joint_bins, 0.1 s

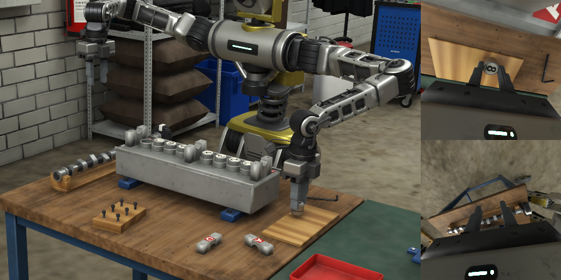R joints 133 71 -124 109 -75 92 -55, 390 -350 227, 0 0 -100, -100 0 0, 40. L joints 97 81 -116 106 85 -71 -56, 369 412 47, 0 0 -100, -99 -13 0, 32. Torso joints 397. Base. Camera 1742 1293 738, -72 -62 -31, -66 75 4

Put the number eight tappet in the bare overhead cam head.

128 128 128 128 128 128 128 93 134 130 135 132 132 116 129 59 128 128 128 128
